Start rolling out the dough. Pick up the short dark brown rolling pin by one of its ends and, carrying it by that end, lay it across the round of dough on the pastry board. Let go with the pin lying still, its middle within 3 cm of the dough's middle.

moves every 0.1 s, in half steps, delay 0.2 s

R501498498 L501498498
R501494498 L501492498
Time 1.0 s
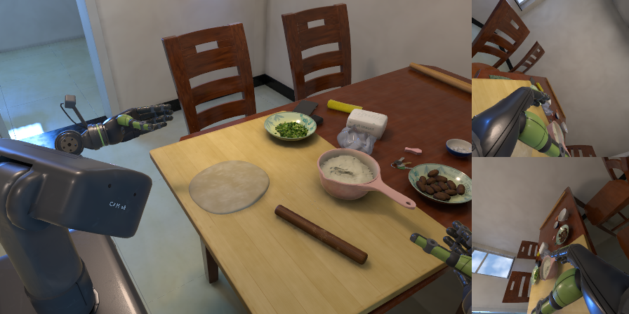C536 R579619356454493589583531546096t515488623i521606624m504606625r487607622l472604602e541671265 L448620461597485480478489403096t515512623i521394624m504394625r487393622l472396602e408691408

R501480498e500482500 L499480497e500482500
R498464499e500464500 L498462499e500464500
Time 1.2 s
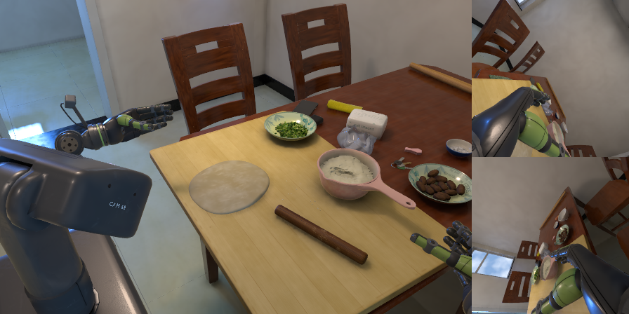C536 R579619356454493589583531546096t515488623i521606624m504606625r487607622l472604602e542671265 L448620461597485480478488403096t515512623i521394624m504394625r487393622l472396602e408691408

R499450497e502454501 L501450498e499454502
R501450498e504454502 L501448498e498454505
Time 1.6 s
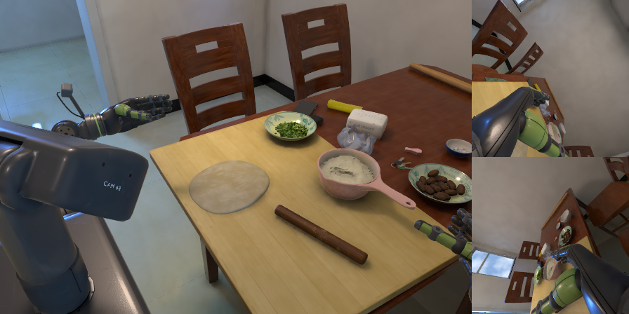C536 R579611356454492589583531546096t515488623i521606624m504606625r487607622l472604602e542664265 L448612461597485480478488403096t515512623i521394624m504394625r487393622l472396602e408684409

R499464497e496462498 L498464499e502462495
R501476498e495472498 L501476498e505472489
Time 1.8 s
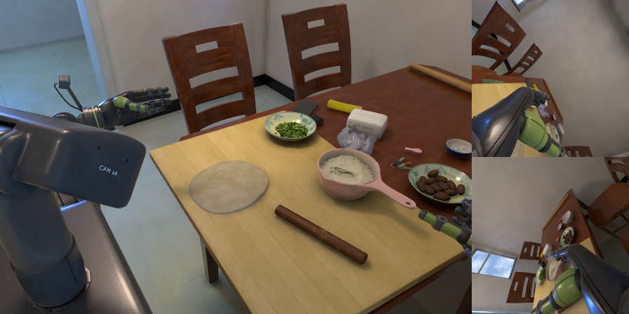C536 R579604356454493589583531546096t515488623i521606624m504606625r487607622l472604602e542657265 L448606461597485480478488403096t515512623i521394624m504394625r487393622l472396602e408677409

hold
hold
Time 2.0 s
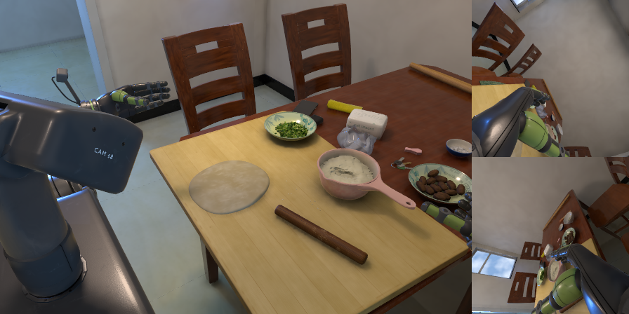C536 R579602356454493589583531546096t515488623i521606624m504606625r487607622l472604602e542655265 L448603461597485480478489403096t515512623i521394624m504394625r487393622l472396602e408675409

hold
hold
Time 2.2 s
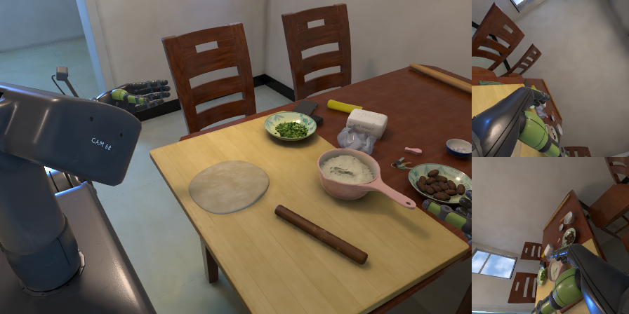C536 R579602356454493589583531546096t515488623i521606624m504606625r487607622l472604602e541653265 L448603461597485480478488403096t515512623i521394624m504394625r487393622l472396602e409673408

hold
R499498497 L514504489503502503500t500490501i500510501m500511500r500511500l500508504
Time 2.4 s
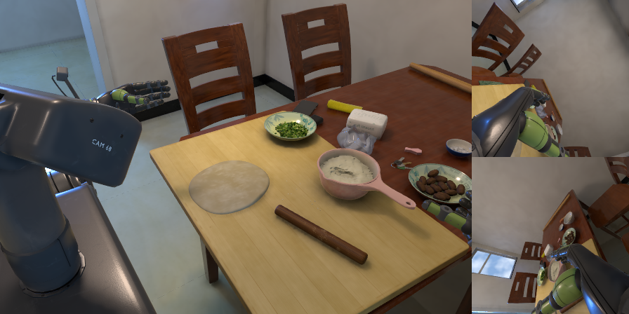C536 R579602356454493589583531546096t515488623i521606624m504606625r487607622l472604602e542654265 L448603461597485480478488403096t515512623i521394624m504394625r487393622l472396602e408674408

L531512481507504508500t500489501i500512501m500512500r500512500l500509505
L546520471510504511500t500487501i500514501m500512500r500512500
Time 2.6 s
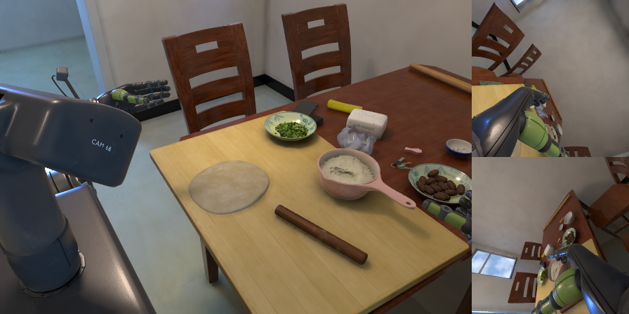C536 R579602356454493589583531546096t515488623i521606624m504606625r487607622l472604602e541654265 L449604460597486479477489403096t515510624i521397625m504396625r487395622l472397603e409674408

L561524464514506513500t500488500i500511500m500512500r500512500l501507503
L575528457517508516500t500488500i500511500m500512500r500512500l501509503
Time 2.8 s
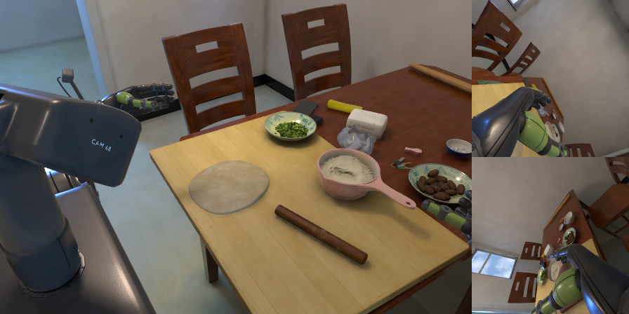C536 R579602356454493589583531546096t515488623i521606624m504606625r487607622l472604602e541654265 L452605458597489478477491403083t515502624i521405625m504404625r488404622l472403606e409674407

L583534452518508519500t500489500i500510500m500511500r500511500l501510502
L588534448519508520500t500491500i500503500m500502500r500505500l500507501
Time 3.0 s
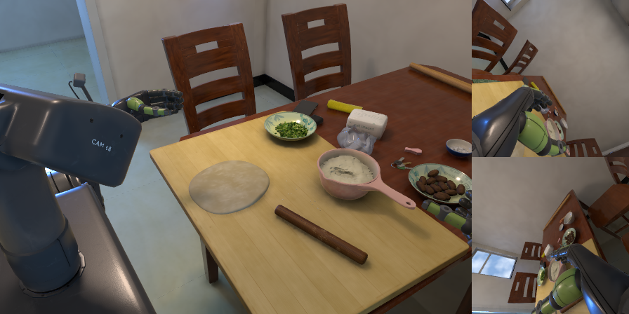C536 R579602356454493589583531546096t515488623i521606624m504606625r487607622l472604602e541654265 L460609454597496475475495403070t515496625i521412626m504411625r488410622l472407608e410676404

L588532448519510520500t500497500i500503500m500503500r500503500l500504500e521510483
L590532449519510520500t500492499i500505499m500503499l500502500
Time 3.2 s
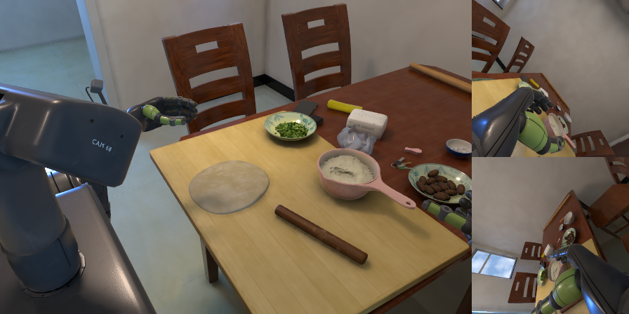C536 R579602356454493589583531546096t515488623i521606624m504606625r487607622l472604602e541654265 L472614447595508471471501404055t515488624i521418626m504418625r488418622l473415609e413678400

L590532449519508522500t501482497i500511499m500507499
L590532449519508522500t500497500i500502500m500501500
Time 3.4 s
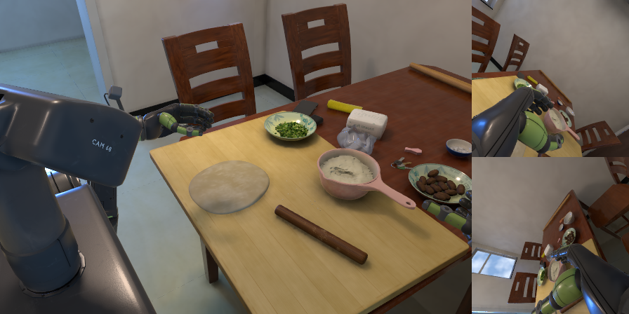C536 R579602356454493589583531546096t515488623i521606624m504606625r487607622l472604602e541654265 L482619442593517468467505406052t515486624i521420625m504418625r488418622l473416609e415679399

L589530450519508520500t500507501i500496501
L590530449519508520500
